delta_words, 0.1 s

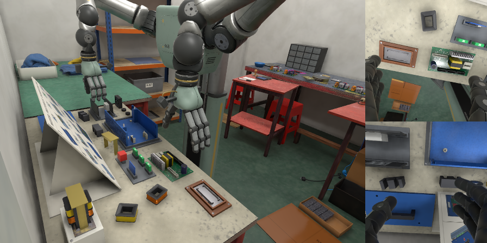R -372 337 928, 1 100 0, 69 0 -72, 87, tips 0 -55 145, 23 50 146, 0 50 146, -23 50 146. L 19 305 556, 0 100 0, -69 0 72, 126, tips 0 76 145, 23 -74 147, 0 -74 147, -23 -74 147. Base. Camera 495, 3 43 90, 100 -6 0

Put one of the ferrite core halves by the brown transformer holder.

R left 39 down 39 away 25 tipleft 1 close 3t500499500i500499500m500499500r500499500 L right 0 tipaway 0 B500500500
